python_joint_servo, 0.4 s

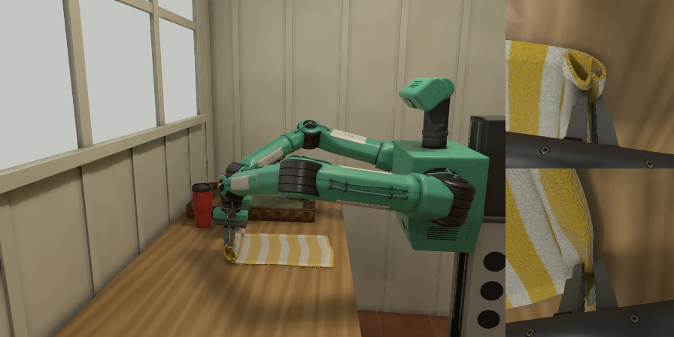R joints 106 15 -119 72 -71 68 -42, 718 -81 51, 9 1 -100, 99 5 9, 11. L joints 102 18 -113 76 101 -72 -32, 703 82 50, 10 0 -100, 99 5 10, 6. Torso joints 515. Base. Camera 400 1331 585, 17 -96 -21, -99 -17 -1
right.servo_j([1.841, 0.267, -2.082, 1.261, -1.245, 1.186, -0.735])
right.gripper.move(0.011)
left.servo_j([1.787, 0.321, -1.968, 1.331, 1.771, -1.252, -0.562])
left.gripper.move(0.006)
torso.move(0.515)
base.move(0.000, 0.000, 0.000)

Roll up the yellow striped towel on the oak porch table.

right.servo_j([1.916, 0.321, -2.127, 1.461, -1.388, 1.056, -0.558])
right.gripper.move(0.008)
left.servo_j([1.844, 0.371, -2.002, 1.520, 1.623, -1.159, -0.385])
left.gripper.move(0.005)
